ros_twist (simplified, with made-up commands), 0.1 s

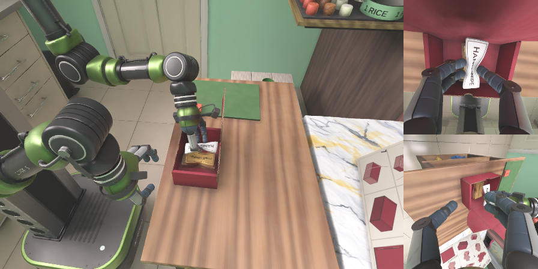R 478 -112 191, 17 58 -80, -13 82 56, 49, tips 0 -34 145, 12 33 147, -12 33 146. L 572 64 101, 25 0 -97, 0 -100 0, 19, tips 0 20 145, 12 -16 146, -12 -17 146. Base. Camera 641 -390 663, -9 65 -75, 99 13 -1

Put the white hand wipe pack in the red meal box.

right_twist: {linear: {x: 0.000, y: 0.000, z: 0.000}, angular: {x: 0.00, y: 0.00, z: 0.00}}
right_gripper: {position: 0.049}
right_thumb: {thumb_x: 0.000, thumb_y: 0.000, thumb_z: 0.000}
right_index: {index_x: 0.000, index_y: 0.000, index_z: 0.000}
right_middle: {middle_x: 0.000, middle_y: 0.000, middle_z: 0.000}
left_twist: {linear: {x: 0.001, y: -0.002, z: -0.099}, angular: {x: 0.00, y: 0.00, z: 0.00}}
left_gripper: {position: 0.016}
left_thumb: {thumb_x: 0.000, thumb_y: 0.000, thumb_z: 0.000}
left_index: {index_x: 0.000, index_y: 0.000, index_z: 0.000}
left_middle: {middle_x: 0.000, middle_y: 0.000, middle_z: 0.000}
cmd_vel: {linear: {x: 0.000, y: 0.000}, angular: {z: 0.00}}
